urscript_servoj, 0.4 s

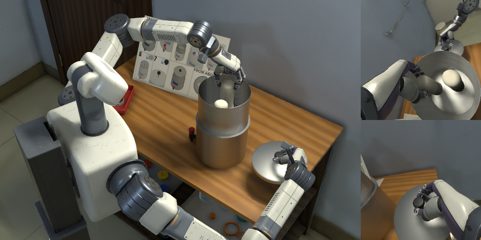R joints 39 38 -27 87 81 -58 26, 638 -164 134, -9 76 -64, 99 12 0, 26, tips 14 26 124, 23 68 125, 6 66 125, -10 43 56, -22 41 51. L joints 105 40 -87 98 90 -67 22, 582 92 310, 0 0 -100, -78 62 0, 41, tips 15 -18 124, 24 -74 126, 6 -74 125, -10 -43 56, -22 -42 51. Torso joints 623. Camera -209 -939 1370, 36 63 -69, 86 -51 -2
servoj([0.6866, 0.6612, -0.4798, 1.5121, 1.4174, -1.0085, 0.4602]) # right
rq_move(185) # right
set_thumb([0.014, 0.026, 0.124]) # right
set_index([0.023, 0.068, 0.125]) # right
set_middle([0.006, 0.066, 0.125]) # right
set_ring([-0.010, 0.043, 0.056]) # right
set_little([-0.022, 0.041, 0.051]) # right
servoj([1.8405, 0.6945, -1.5137, 1.7018, 1.5741, -1.1707, 0.3902]) # left
rq_move(146) # left
set_thumb([0.015, -0.018, 0.124]) # left
set_index([0.024, -0.074, 0.126]) # left
set_middle([0.006, -0.074, 0.125]) # left
set_ring([-0.010, -0.043, 0.056]) # left
set_little([-0.022, -0.042, 0.051]) # left
set_torso([0.623])

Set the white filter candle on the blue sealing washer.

servoj([0.6868, 0.6621, -0.4794, 1.5139, 1.4176, -1.0091, 0.4619]) # right
rq_move(224) # right
set_thumb([0.017, 0.049, 0.117]) # right
set_index([0.022, 0.054, 0.121]) # right
set_middle([0.006, 0.059, 0.123]) # right
set_ring([-0.010, 0.042, 0.056]) # right
set_little([-0.022, 0.042, 0.050]) # right
servoj([1.8345, 0.6986, -1.5221, 1.7092, 1.5723, -1.1571, 0.3845]) # left
rq_move(184) # left
set_thumb([0.017, -0.044, 0.117]) # left
set_index([0.022, -0.059, 0.123]) # left
set_middle([0.006, -0.061, 0.121]) # left
